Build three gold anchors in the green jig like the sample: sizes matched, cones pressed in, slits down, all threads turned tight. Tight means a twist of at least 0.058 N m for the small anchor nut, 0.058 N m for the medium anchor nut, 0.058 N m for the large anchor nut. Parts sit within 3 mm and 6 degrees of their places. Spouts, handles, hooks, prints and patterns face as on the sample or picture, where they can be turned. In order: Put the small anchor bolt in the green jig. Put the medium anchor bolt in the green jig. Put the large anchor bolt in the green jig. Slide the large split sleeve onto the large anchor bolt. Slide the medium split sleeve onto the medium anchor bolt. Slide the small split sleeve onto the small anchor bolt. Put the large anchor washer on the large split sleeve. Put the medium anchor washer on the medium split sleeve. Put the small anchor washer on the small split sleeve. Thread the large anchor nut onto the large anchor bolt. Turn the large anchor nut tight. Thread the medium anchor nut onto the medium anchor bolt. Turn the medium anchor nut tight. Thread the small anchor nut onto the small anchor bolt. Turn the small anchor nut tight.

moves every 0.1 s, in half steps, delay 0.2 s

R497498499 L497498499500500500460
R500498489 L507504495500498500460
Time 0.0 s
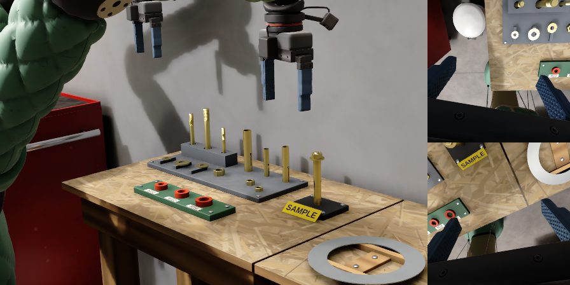C515 R532567564500600500544500410110e466501456 L459559693500600500544500410110e352526757

R503496472 L523516488500496500460
R509496452 L547532477500494500460
R512498437 L569548466500490500460
R511498439 L579558460500488500475e590492477
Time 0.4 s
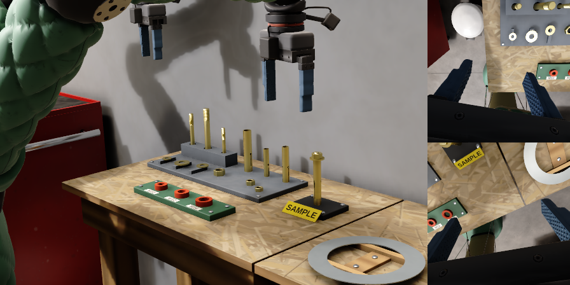C515 R533567559500600500544500410110e465504452 L464563691500600500546500411051e357526756

R508498455 L582560461500488500500e591492475
R502496476 L582560463501486497500e594496472
R497496492 L582562463499486498500e598504470
L582560463499488498500e597508468
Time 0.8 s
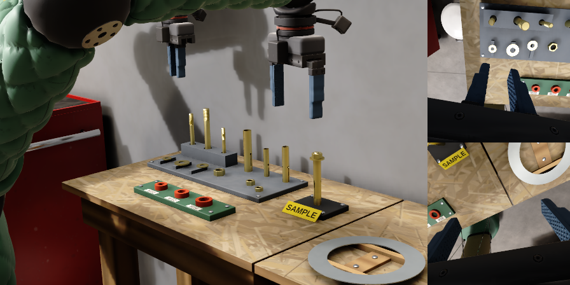C515 R535568550500600500544501410110e463508446 L481576683499600500554501416026e375524751

L580558464499488498500e596510465
L571560467499488498500
L558566471501488497500
L535558484501492497500
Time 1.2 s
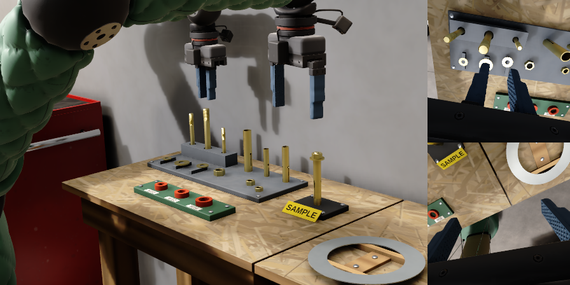C515 R535568550500600500544500410110e462509445 L498589675499600500561500421026e392525744

L513542494499494498500
L500522500
L496508501
hold
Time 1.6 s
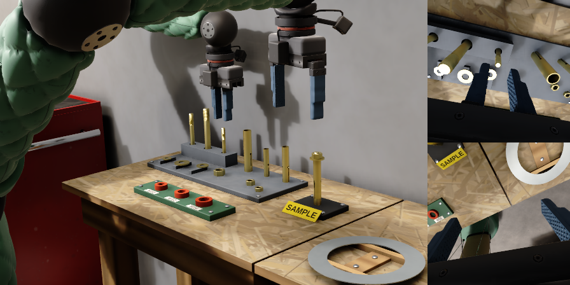C515 R535568550500600500544500410110e462508445 L503599673500600500565500424026e399529743

hold
hold
hold
R496494501 L496496501
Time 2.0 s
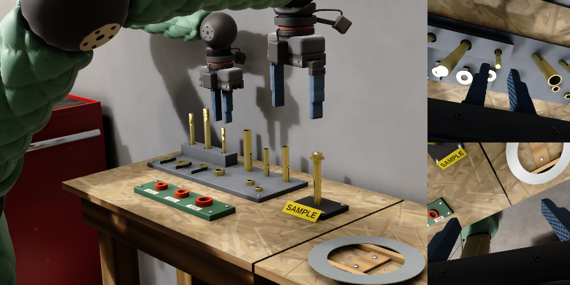C515 R535568549500600500544500410110e462509445 L503599672500600500565500424026e399529743

R494492502 L494494502
R494492502 L494494502e507498495
hold
hold
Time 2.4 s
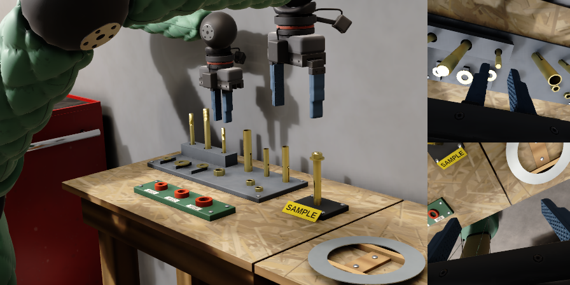C515 R535567550500600500544500410110e462508445 L503599673500600500565500424026e398529743

hold
L499516503
L497534503
L497544503
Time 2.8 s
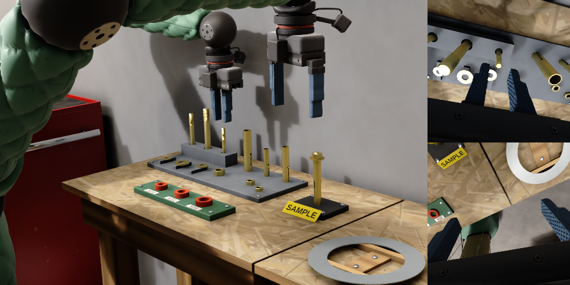C515 R535567550500600500544500410110e462508446 L503600673500600500565500424026e399529743

L498540501
L498530501
L497522499e518512496
L498510501500500500500e513506495
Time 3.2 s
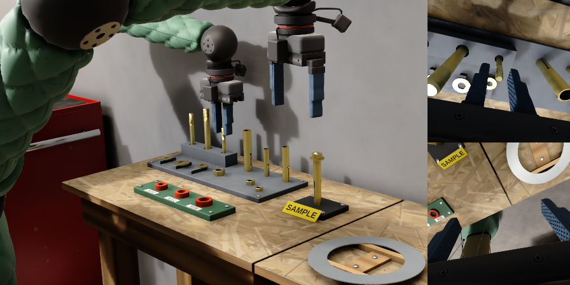C515 R535567550500600500544500410110e462508446 L503609673500600500565500424026e400533744

hold
hold
L496496501500500500474
hold
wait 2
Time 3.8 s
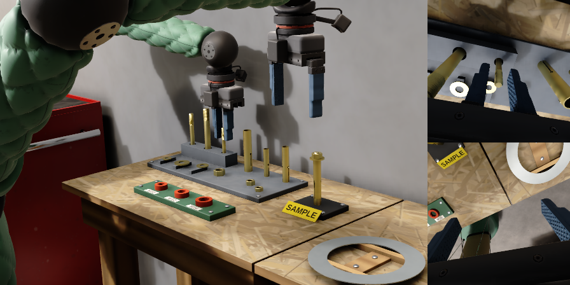C515 R535567550500600500544500410110e462508446 L503610673500600500565500424026e401533744

hold
hold
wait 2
L496476501
L496450501
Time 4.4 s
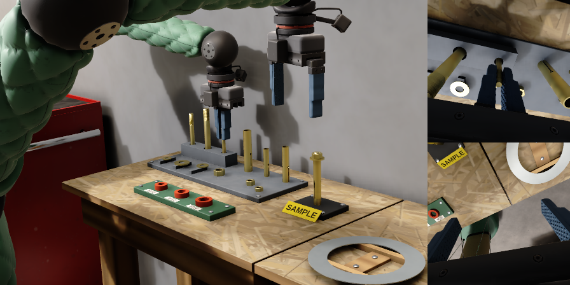C515 R535567550500600500544500410110e462508446 L503610673500600500565500424008e401533744

L497416499e497472486
L494396496500498500500e495462480
L484390484e493458479
L470406468500496500500e493464481
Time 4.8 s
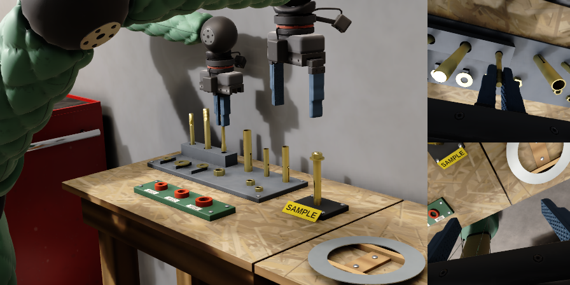C515 R535567550500600500544500410110e462508445 L503595673500600500565500424008e398527742

L453440444500496500500e496468482
L436478425500496500500e499476484
L429510417500496500500e506484485
L429528417500494500500e511490488
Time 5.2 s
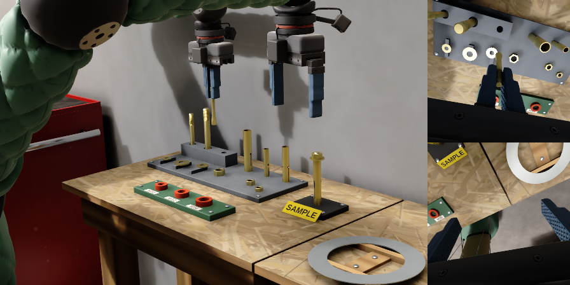C515 R535567550500600500544500410110e462508446 L495583662500600501567500426008e394519739

R496496501 L431536418e516492486
L429538419498496501500e521492482
L429536419498496501500e524490479
L432538420498496501500e528488476
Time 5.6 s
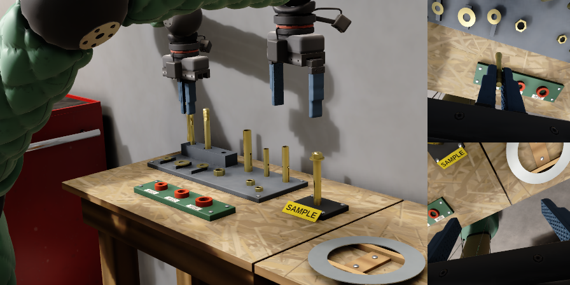C515 R535567550500600500544500410110e462508446 L480590644500600501570500428008e395515736

L440546430498496501500e533494474
L454550448498496501500
L473546471
L488536489
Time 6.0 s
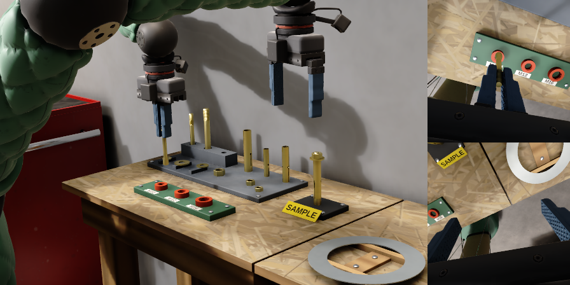C515 R535567550500600500544500410110e462508446 L468600630500600500572500431008e400513731

L496518499500500500500
L496504501
hold
hold
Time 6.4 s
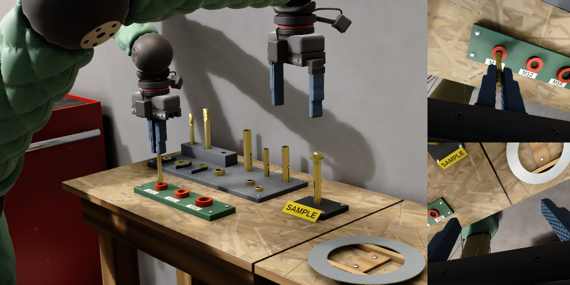C515 R535567550500600500544500410110e462508446 L467605629500600500572500431008e402514731

hold
hold
L498496501
L498494501
hold
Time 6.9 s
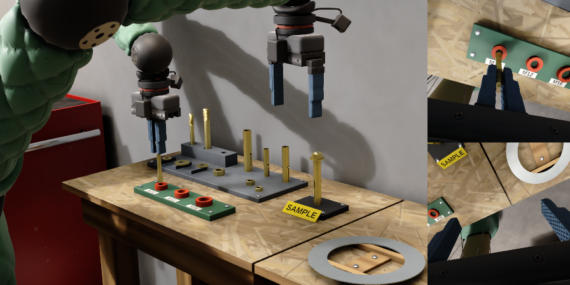C515 R535567550500600500544500410110e462508446 L467605628500600500572500431008e402514731

hold
hold
L498498501
L498502501
L498506501
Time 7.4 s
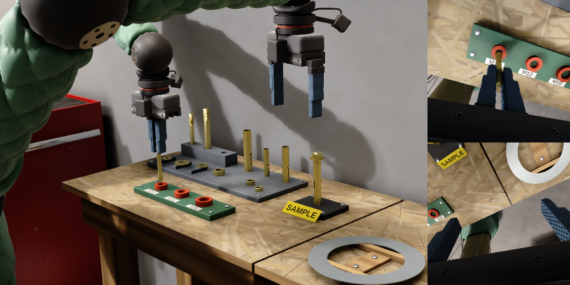C515 R535567550500600500544500410110e462508446 L467604628500600500572500431008e402514731

L498510501
L498510501
L496510501
L496510499
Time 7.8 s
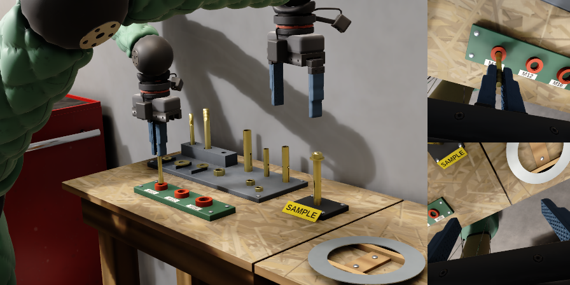C515 R535567550500600500544500410110e462508446 L468607628500600500572500431008e403515731

L496510499
L498510501
L498510501
L498510501e509506497
